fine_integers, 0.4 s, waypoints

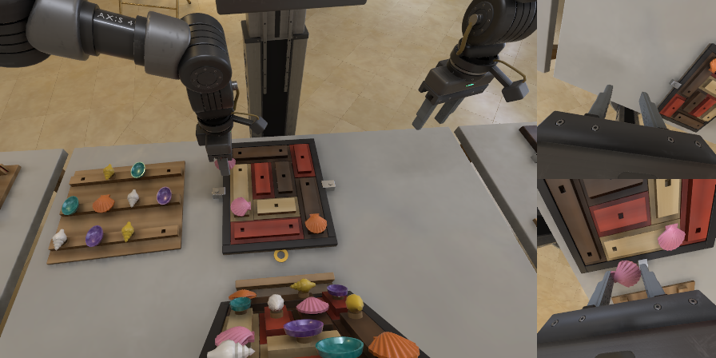R 393 -203 874, 0 0 -100, 100 -6 0, 47. L 430 240 980, 0 0 -100, 17 -99 0, 47. Camera 790 -165 1393, -54 9 -84, 15 99 1
39313,-20323,87410,22869,21524,-45,4682,42984,24031,98034,31287,2715,2,4742

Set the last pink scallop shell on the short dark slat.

41015,-8642,86828,22963,21426,-47,4341,42970,24016,98052,31284,2715,5,4742
